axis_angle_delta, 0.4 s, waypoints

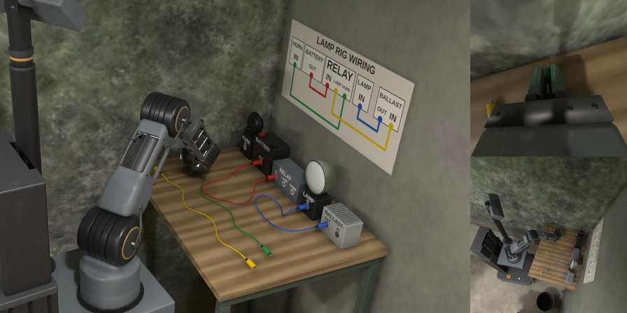R 520 405 24, 23 83 -50, 96 -26 0, 12. Base. Camera -417 -1026 951, 55 69 -47, 81 -57 10

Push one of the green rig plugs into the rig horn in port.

position: 0.4 -0.2 2.8; rotation: -0.20 -0.24 -0.95 4.4; gripper: 0.0
base: 0.0 0.0 0.0
